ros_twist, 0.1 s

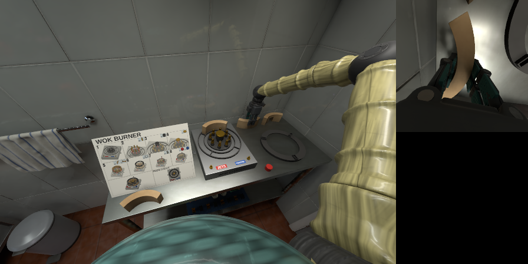R 824 -512 61, 0 1 -100, -100 2 0, 30. Base. Camera 133 -15 679, 71 -11 -69, -16 -99 0

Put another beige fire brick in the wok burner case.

twist: {linear: {x: -0.045, y: 0.055, z: 0.162}, angular: {x: 0.00, y: 0.00, z: 0.00}}
gripper: {position: 0.000}
cmd_vel: {linear: {x: 0.000, y: 0.000}, angular: {z: 0.00}}
